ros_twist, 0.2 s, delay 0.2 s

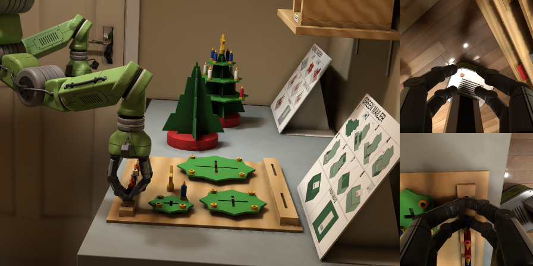R 228 -613 49, 0 1 -100, -84 54 1, 0, tips 18 -8 146, 18 5 146, -18 12 146, -18 -13 146. L 440 199 64, -1 0 -100, 35 -94 0, 26, tips 18 21 146, 18 -21 147, -18 -21 147, -18 21 147. Base. Camera -411 -1868 578, 53 81 -26, 84 -53 6

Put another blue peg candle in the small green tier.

right_twist: {linear: {x: 0.054, y: -0.052, z: 0.060}, angular: {x: 0.00, y: 0.00, z: 0.00}}
right_gripper: {position: 0.000}
right_thumb: {thumb_x: 0.000, thumb_y: 0.000, thumb_z: 0.000}
right_index: {index_x: 0.000, index_y: 0.000, index_z: 0.000}
right_middle: {middle_x: 0.000, middle_y: 0.000, middle_z: 0.000}
right_ring: {ring_x: 0.000, ring_y: 0.000, ring_z: 0.000}
left_twist: {linear: {x: 0.000, y: 0.000, z: 0.000}, angular: {x: 0.00, y: 0.00, z: 0.00}}
left_gripper: {position: 0.026}
left_thumb: {thumb_x: 0.000, thumb_y: 0.000, thumb_z: 0.000}
left_index: {index_x: 0.000, index_y: 0.000, index_z: 0.000}
left_middle: {middle_x: 0.000, middle_y: 0.000, middle_z: 0.000}
left_ring: {ring_x: 0.000, ring_y: 0.000, ring_z: 0.000}
cmd_vel: {linear: {x: 0.000, y: 0.000}, angular: {z: 0.00}}
